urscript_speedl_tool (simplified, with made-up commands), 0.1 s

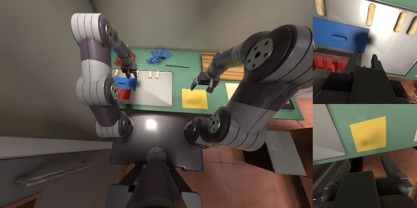R 271 559 319, 0 100 0, 100 0 -8, 94. L -177 645 465, -1 100 0, 100 1 -6, 44. Base. Camera 777, 0 93 36, 100 0 0

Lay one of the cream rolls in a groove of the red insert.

right: speedl(in_tool([0.000, 0.000, 0.000, 0.00, 0.00, 0.00]), a=5)
right: rq_move(0)
left: speedl(in_tool([0.169, 0.174, 0.020, 0.00, 0.00, 0.00]), a=5)
left: rq_move(137)
set_base([0.000, 0.000, 0.00])
